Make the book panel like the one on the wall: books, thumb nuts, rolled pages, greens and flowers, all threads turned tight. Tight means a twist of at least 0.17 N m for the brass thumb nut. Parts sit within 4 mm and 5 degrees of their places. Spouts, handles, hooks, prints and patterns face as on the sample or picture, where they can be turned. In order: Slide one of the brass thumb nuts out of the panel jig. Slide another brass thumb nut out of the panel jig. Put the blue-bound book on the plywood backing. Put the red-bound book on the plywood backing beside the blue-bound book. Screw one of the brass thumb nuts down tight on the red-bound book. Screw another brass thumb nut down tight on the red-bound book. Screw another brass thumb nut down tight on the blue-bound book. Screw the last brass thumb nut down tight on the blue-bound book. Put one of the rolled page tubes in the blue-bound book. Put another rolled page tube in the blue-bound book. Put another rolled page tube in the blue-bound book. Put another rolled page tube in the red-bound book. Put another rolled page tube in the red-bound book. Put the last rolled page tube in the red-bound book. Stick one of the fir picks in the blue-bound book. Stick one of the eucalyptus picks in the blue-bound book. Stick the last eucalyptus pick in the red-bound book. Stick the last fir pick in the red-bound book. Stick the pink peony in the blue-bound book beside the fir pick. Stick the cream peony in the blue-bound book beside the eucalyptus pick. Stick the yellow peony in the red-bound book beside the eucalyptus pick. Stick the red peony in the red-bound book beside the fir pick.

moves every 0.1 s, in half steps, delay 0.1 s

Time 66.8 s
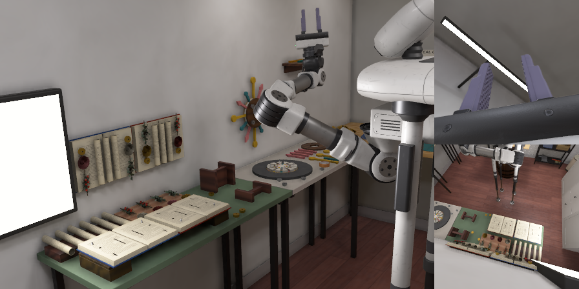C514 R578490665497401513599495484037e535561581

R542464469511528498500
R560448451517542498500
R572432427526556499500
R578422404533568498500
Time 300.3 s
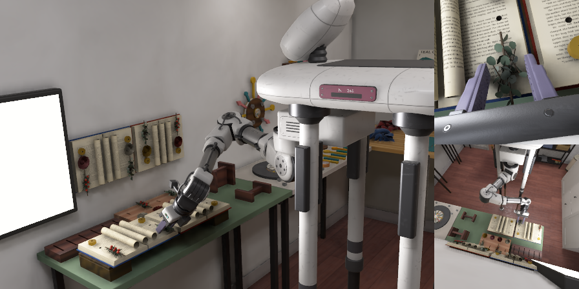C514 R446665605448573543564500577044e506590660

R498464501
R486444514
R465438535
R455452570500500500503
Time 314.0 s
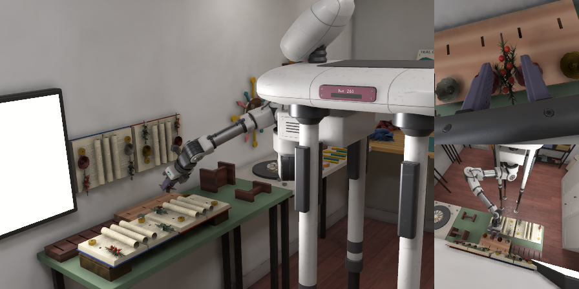C514 R443655679447573543564502577035e558578669

R605504479e611522482
R575504486e579516482
R538502492
hold
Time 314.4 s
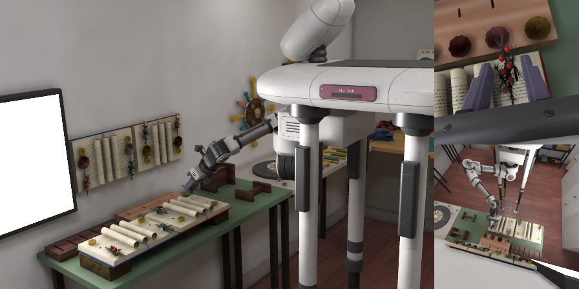C514 R464654674446573543564502577035e579579666

hold
hold
hold
R492514509
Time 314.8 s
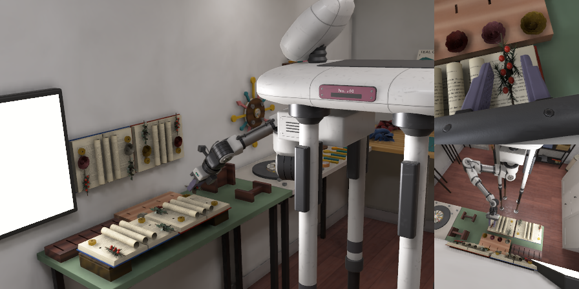C514 R466654674446573543564502577035e581579665

R485528516
R485534513
R491528505
R498524501
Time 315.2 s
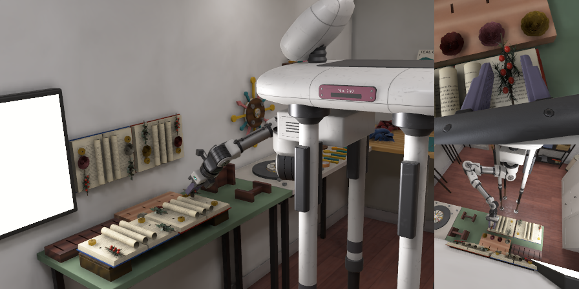C514 R464660676446573543564502577035e578584667

R500522500
R500524500
R500524500
R500520500
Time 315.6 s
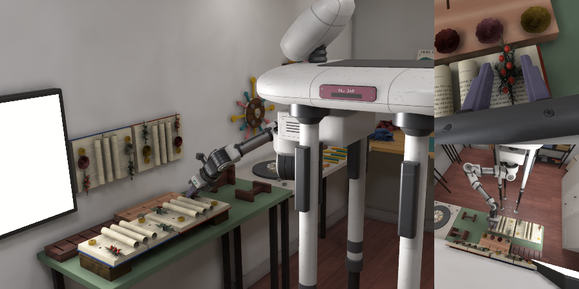C514 R464664676446573543564502577035e578587668

hold
hold
R500506500499500498510
hold
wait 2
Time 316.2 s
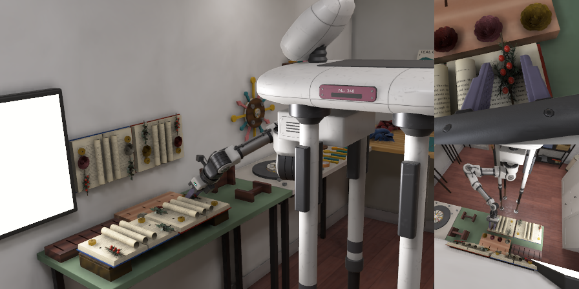C514 R464664676446573543564502577035e578588668

hold
R501504502500500500500
hold
hold
R501500502
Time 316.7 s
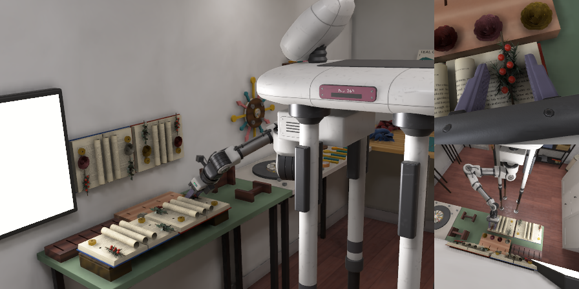C514 R464665676446573543564502577045e578588668

R501480502
R497456505
R477440519
R455446536496500495509
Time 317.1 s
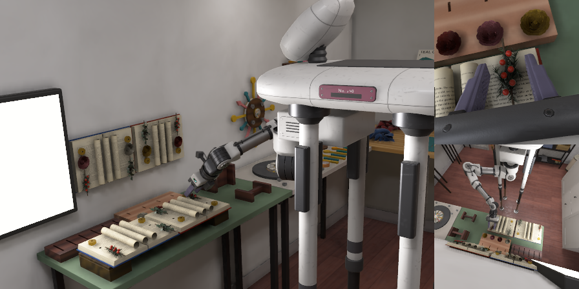C514 R463659677446573543564502577045e578585667

R431480543483500477500e417476513
R421512536468500459500e378496520
R427530520462500456500e371510518
R446526507466500463500e389510508
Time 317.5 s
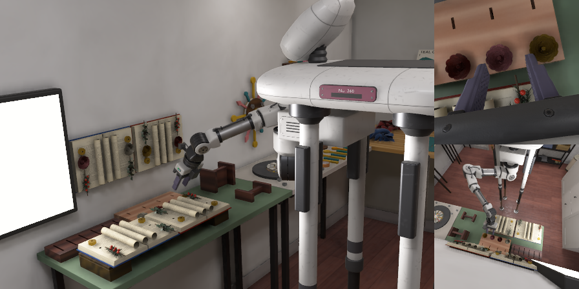C514 R450657685461586532564501577053e563579669

R472516501478500477500e433516505
R489508499e473512502
Re497500500
hold
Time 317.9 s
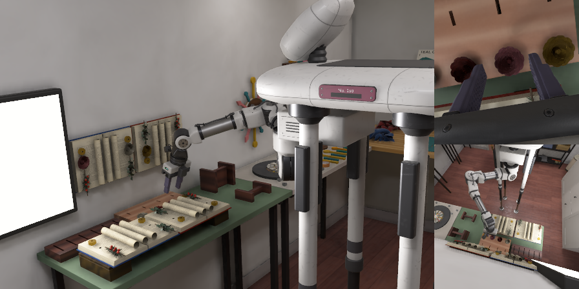C514 R444660685474594520564501576054e548581670

hold
hold
hold
R500522500
R500546500
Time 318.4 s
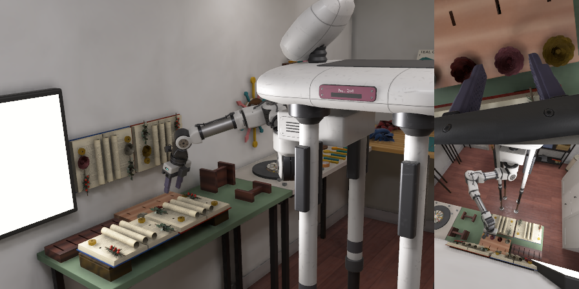C514 R444660685473594521564501576054e548581670

R500560500
R498554501
R500546500
R500540500500500500497
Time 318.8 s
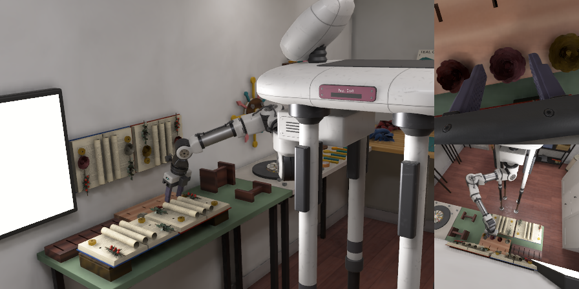C514 R444671685473594521564501577054e547587671

R500526500e493506501
Re494498500
hold
R502500499500500500497
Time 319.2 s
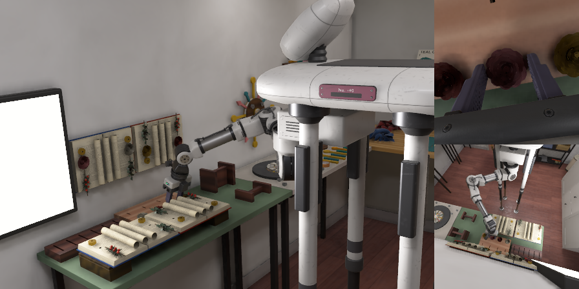C514 R444675685473594521564501576051e546589672

hold
R500500500500500500497
hold
R500496500500500500497
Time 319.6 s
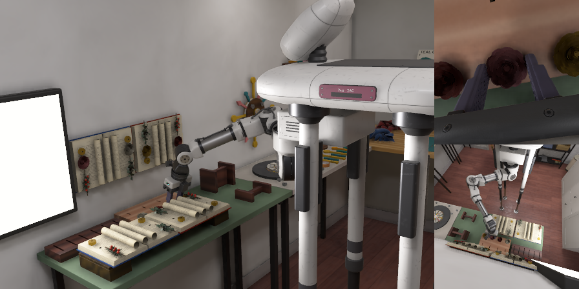C514 R444675685473594521564501576046e546589672

R500484500
R500470500
R500450500
R499434498
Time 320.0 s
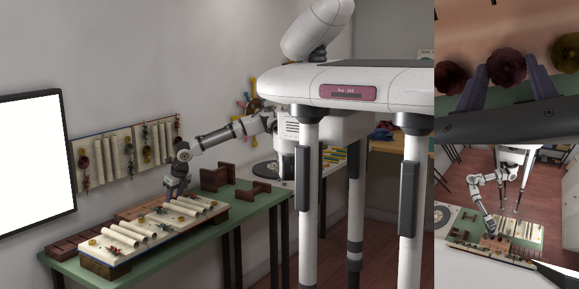C514 R444671685473594521564501577046e546588672

R496418493e504454489
R491414477e497450487
R472432440e476458487
R455464401e451470486
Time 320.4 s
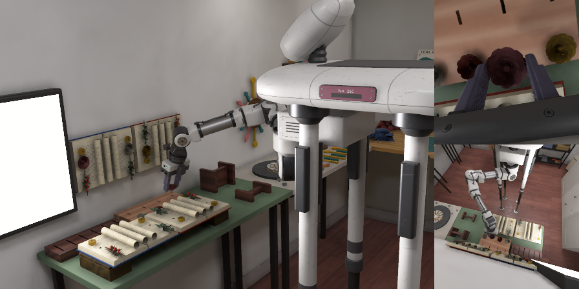C514 R442654680473594521565501576046e546578669

R446490378e435500492
R445498374e430518494
R445500376e419514488
R445502376e412500477
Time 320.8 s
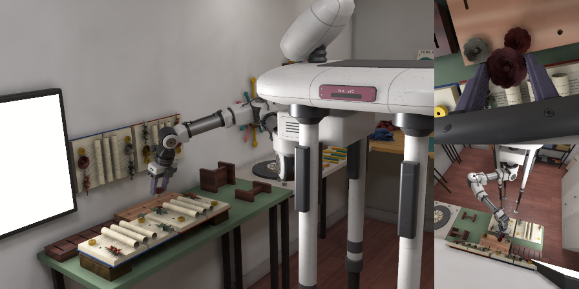C514 R433653658474594521564501576046e536578668

R443500375e409496470
R445500374500500500500e404500464
R445500376e403500457
R446500375e403502451
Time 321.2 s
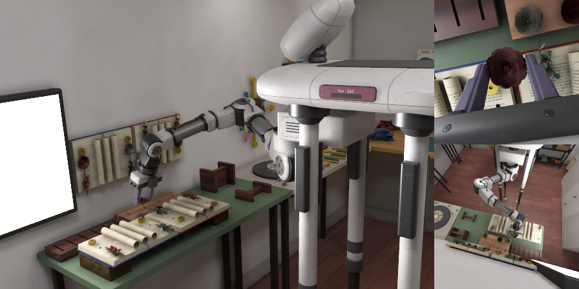C514 R422653634474594521565501576046e519578663

R446500375e404502443
R445500374e404508437
R446500375e408508429
R446500375e411510423
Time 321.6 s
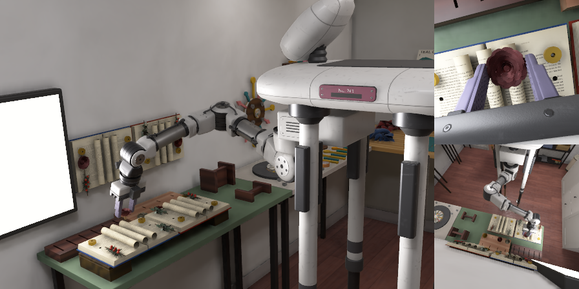C514 R411653608474594521565500576046e499578652

R447506379e417512418
R450512385e424518417
R459516409
R472514437
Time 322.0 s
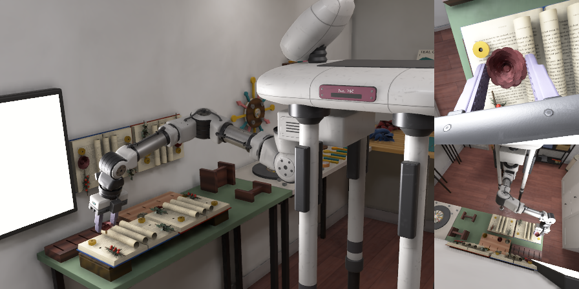C514 R401654585475594521565500576046e482581636

R486508468
hold
hold
hold
